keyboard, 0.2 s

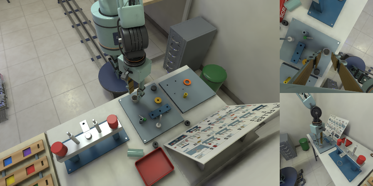R -21 698 469, -1 100 0, -76 0 65, 47. Base. Camera 764, 0 83 56, 100 0 0

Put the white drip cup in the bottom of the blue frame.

> f4
